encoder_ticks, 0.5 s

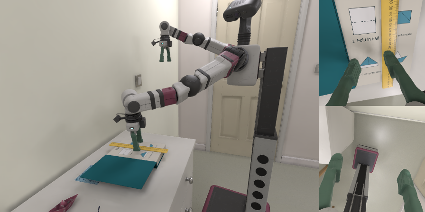R joints 112 6 10 -156 116 -158, 527 16 423, 0 0 -100, 0 -100 0, 100. L joints 28 63 28 -119 88 157, 393 562 78, 2 -15 -99, 38 -91 15, 44. Torso joints 841. Camera -23 1099 428, 47 -84 -26, -87 -48 -3
3325,2113,2157,270,3368,253,100,2371,2759,2363,698,3053,3835,44,841

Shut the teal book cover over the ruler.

3326,2113,2155,270,3367,253,100,2109,2852,2302,1184,2903,3775,34,840
